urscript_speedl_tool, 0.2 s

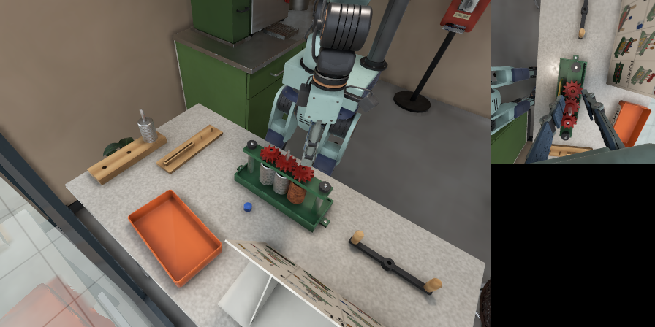R 164 444 441, 0 100 -2, -27 -2 -96, 42. Base. Camera 671, 2 75 67, 100 -2 0

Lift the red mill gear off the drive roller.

speedl(in_tool([-0.153, -0.077, -0.010, 0.03, 0.02, -0.34]), a=5)
rq_move(178)
set_base([0.000, 0.000, 0.00])
